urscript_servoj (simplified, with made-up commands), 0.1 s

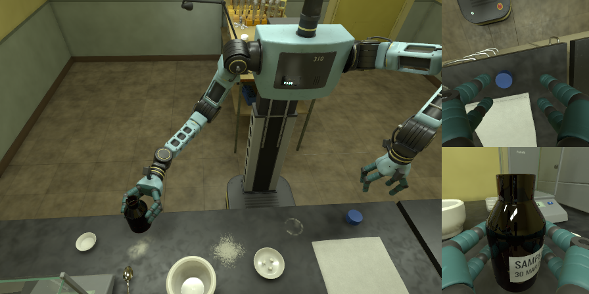R joints -13 19 35 91 95 -17 17, 501 -574 84, 96 -28 -8, -28 -96 0, 60, tips 19 -37 130, 19 39 131, -19 39 131, -19 -38 131. L joints 115 41 -123 101 -74 71 131, 480 183 148, 0 0 -100, 21 98 0, 63, tips 19 40 131, 19 -40 131, -19 -40 131, -19 40 131. Torso joints 792. Camera 943 -362 826, -70 6 -72, 7 100 2
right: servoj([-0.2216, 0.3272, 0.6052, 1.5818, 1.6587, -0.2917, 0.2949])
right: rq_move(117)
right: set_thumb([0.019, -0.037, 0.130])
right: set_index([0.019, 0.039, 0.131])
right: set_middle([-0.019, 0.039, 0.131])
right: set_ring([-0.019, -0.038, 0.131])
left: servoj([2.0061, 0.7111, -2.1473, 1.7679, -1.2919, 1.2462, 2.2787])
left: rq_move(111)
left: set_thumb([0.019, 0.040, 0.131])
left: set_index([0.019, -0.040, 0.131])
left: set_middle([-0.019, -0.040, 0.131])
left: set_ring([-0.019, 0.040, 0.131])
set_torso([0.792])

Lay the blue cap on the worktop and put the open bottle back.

right: servoj([-0.1574, 0.3305, 0.6547, 1.4818, 1.6851, -0.2864, 0.2306])
right: rq_move(151)
right: set_thumb([0.019, -0.005, 0.122])
right: set_index([0.019, -0.011, 0.111])
right: set_middle([-0.019, -0.012, 0.111])
right: set_ring([-0.019, 0.011, 0.111])
left: servoj([2.0063, 0.7122, -2.1478, 1.7688, -1.2923, 1.2462, 2.2785])
